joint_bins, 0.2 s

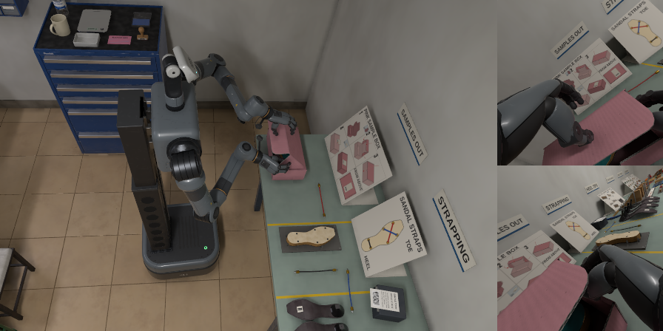R joints 10 13 -57 93 -57 -82 165, 543 -25 139, 88 27 -40, 29 -96 0, 0, tips 17 38 123, 24 55 124, 6 53 124, -14 43 56. L joints 39 58 -59 132 10 -75 77, 537 86 235, 28 -3 -96, -95 11 -28, 55, tips 17 -11 123, 27 -82 124, 6 -83 124, -16 -83 121. Torso joints 742. Base. Camera 80 -969 1543, 16 55 -82, 98 -15 9

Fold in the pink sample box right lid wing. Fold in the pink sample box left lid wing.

128 128 128 128 128 128 128 0 128 128 128 128 128 128 128 128 128 128 128 128 128 127 127 127 128 127 128 148 128 128 128 128 128 128 128 128 128 128 128 128 128 128 128 128
